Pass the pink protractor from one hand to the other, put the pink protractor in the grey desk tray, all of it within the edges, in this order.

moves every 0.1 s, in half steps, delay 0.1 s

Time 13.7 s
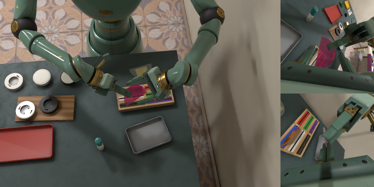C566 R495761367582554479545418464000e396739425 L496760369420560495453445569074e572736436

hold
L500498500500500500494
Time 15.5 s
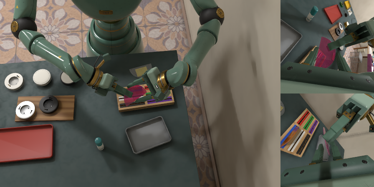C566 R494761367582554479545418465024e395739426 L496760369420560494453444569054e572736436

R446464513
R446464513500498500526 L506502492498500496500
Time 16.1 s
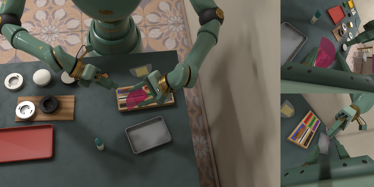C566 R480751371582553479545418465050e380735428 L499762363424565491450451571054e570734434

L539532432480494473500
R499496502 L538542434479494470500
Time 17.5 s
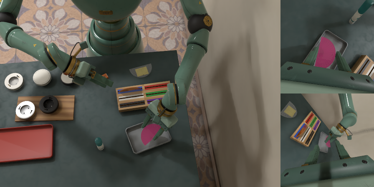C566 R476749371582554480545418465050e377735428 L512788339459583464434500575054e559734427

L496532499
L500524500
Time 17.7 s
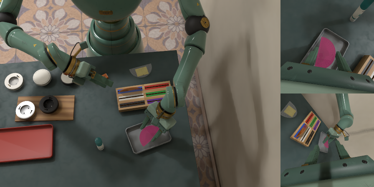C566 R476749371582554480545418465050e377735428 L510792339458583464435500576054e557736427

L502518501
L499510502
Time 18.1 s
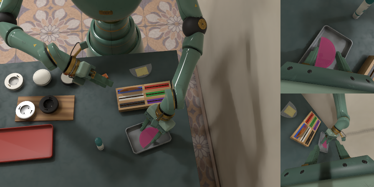C566 R477749371582554480545418465050e377735428 L510796339458583464435500576054e555738427

hold
L502498501500500500512
hold
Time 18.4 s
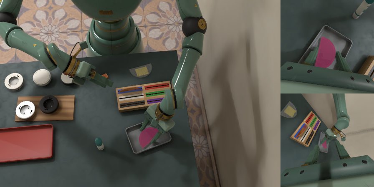C566 R476749371582554480545418465050e377735428 L510796339458583464435500576054e555738427

hold
hold
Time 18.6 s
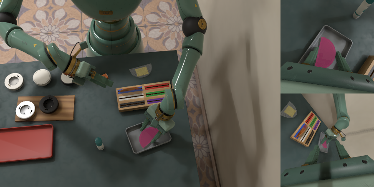C566 R476749371582554480545418465050e377735428 L510796339458583464435500576054e555738427

hold
hold
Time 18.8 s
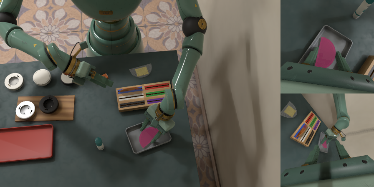C566 R476749371582554480545418465050e377735428 L510796339458583464435500576054e555738427

hold
hold
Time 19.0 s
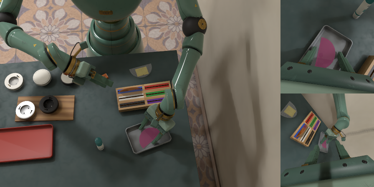C566 R476749371582554480545418465050e377735428 L510796339458583464435500576066e555738427

L499490502
L499472502
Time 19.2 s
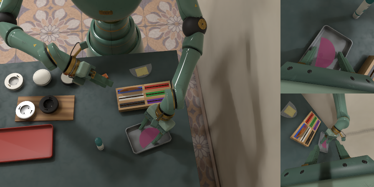C566 R476749371582554480545418465050e377735428 L510796339458583464435500576066e555738427

L503450502
L510436507
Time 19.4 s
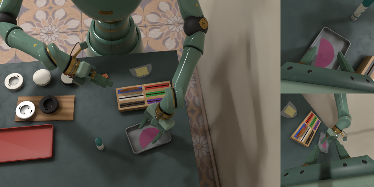C566 R476749371582554480545418465050e377735428 L510793339458583464435500576066e556737427

L513426512
L519422518
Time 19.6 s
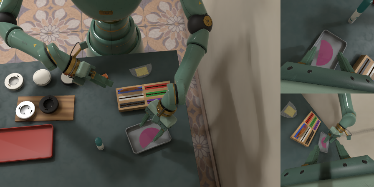C566 R476749371582553480545418465050e377735428 L511786340458583463435500576066e560735427

L522426521500500500524
L522436521
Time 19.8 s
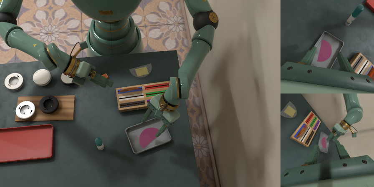C566 R476749371582553480545418465050e377735428 L514777341458583463435501576066e564732428

L517456517
L509478509
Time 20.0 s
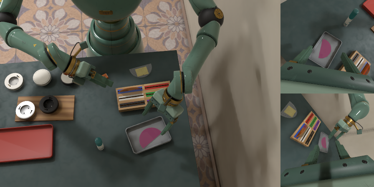C566 R477749371582553480545418465050e377735428 L516771343458583463435501576090e569729429

hold
hold
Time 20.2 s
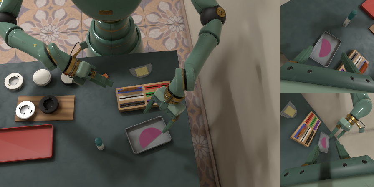C566 R477749371582553480545418465050e377735428 L517770344458583463435501576090e571728430

hold
hold
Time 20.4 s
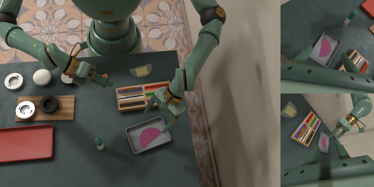C566 R476749371582554480545418465050e377735428 L516770344458583463435501576090e570728430

hold
hold
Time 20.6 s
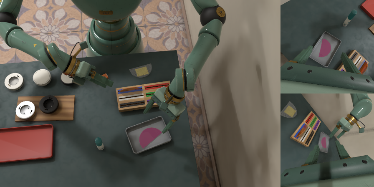C566 R477749371582554480545418465050e377735428 L517770344458583463435501576090e570728430

hold
hold
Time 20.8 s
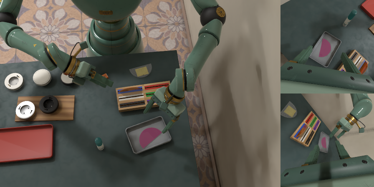C566 R477749371582554480545418465050e377735428 L517770344458583463435501576090e570728430

hold
hold
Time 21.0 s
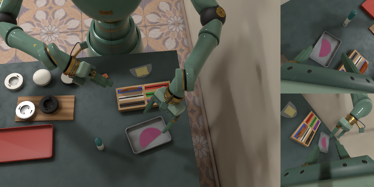C566 R477749371582554480545418465050e377735428 L517770344458583463435501576090e570728430

done
